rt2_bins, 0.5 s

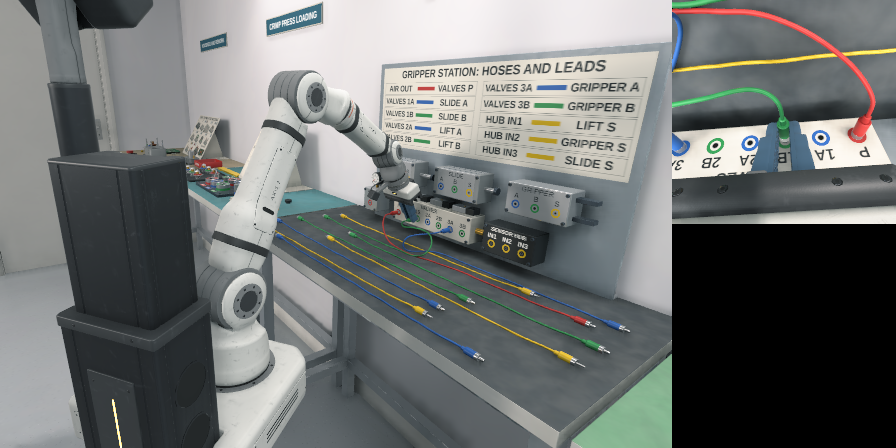R 658 -236 70, 40 -28 -87, 58 82 0, 11. Base. Camera -528 -422 408, 90 32 -30, 34 -94 2

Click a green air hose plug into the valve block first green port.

0 137 122 128 128 128 128 255 128 128 128
